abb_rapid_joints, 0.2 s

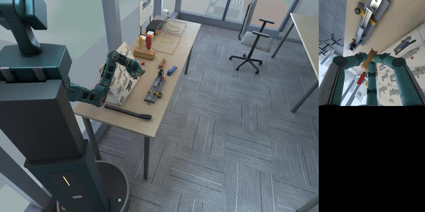R joints 33 32 106 -44 -91 -110, 493 -379 213, 42 -39 -82, 42 88 -20, 12, tips 0 -20 152, 10 6 151, -9 5 152. Torso joints 631. Base. Camera -587 -318 1024, 68 -14 -72, -13 -99 7
MoveAbsJ [33.3,32.3,105.8,-44.0,-91.3,-109.5], vmax, fine, tool0;
g_MoveTo 11.7;
Set_thumb [0.0,-19.9,152.5];
Set_index [10.3,6.0,150.9];
Set_middle [-9.3,5.3,151.9];
Set_torso [631.3];
Set_base [0.0,0.0,0.0];

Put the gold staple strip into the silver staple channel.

MoveAbsJ [33.2,32.9,106.1,-44.1,-92.0,-110.1], vmax, fine, tool0;
g_MoveTo 0.0;
Set_thumb [0.0,-13.8,150.4];
Set_index [11.4,2.0,150.9];
Set_middle [-7.4,0.4,150.0];
Set_torso [606.7];
